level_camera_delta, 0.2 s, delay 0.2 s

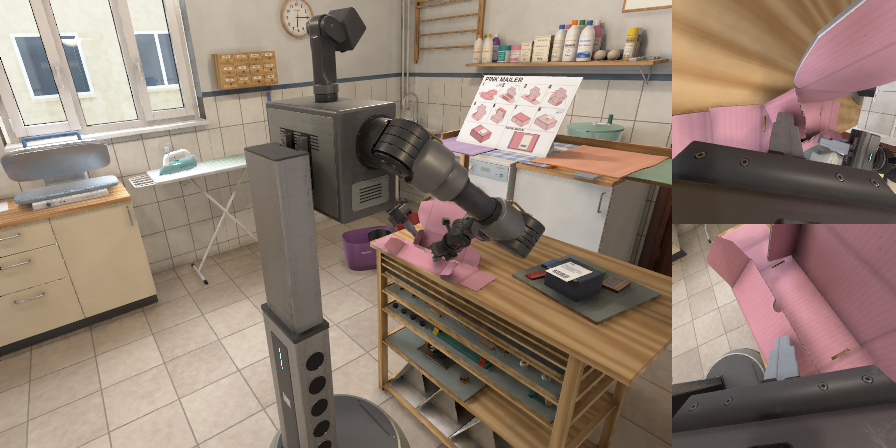R 331 717 1298, -23 76 61, 93 -1 36, 0. L 289 700 1486, 61 70 -38, 34 -66 -66, 0. Base. Camera 1609, -2 40 92, 100 6 0

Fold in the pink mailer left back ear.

R500511501498500500500 L538515472505496494500 B500500500
